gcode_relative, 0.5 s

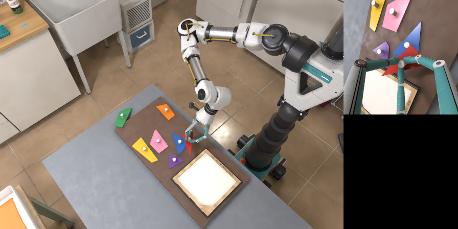R 439 -263 98, 47 -10 -87, -85 22 -48, 10, tips 0 -10 199, 11 6 199, -10 7 199. Base. Camera 881 90 1233, -36 -38 -85, -73 69 0

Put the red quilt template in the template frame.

G91 G1 X2.5 Y35.4 Z-0.5 A0.4 B0.1 C-20.9 S0.0
